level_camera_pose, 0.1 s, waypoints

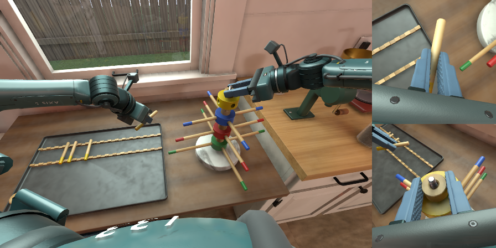R 136 300 446, -77 50 40, 46 0 89, 30. L -137 412 437, 28 85 45, 85 1 -53, 11. Base. Head 21 45. Camera 619, 0 71 71, 100 0 0
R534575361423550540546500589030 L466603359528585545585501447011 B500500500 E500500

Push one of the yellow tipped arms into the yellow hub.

R534575361423549540546500589020 L472598358533585541577500437000 E499500
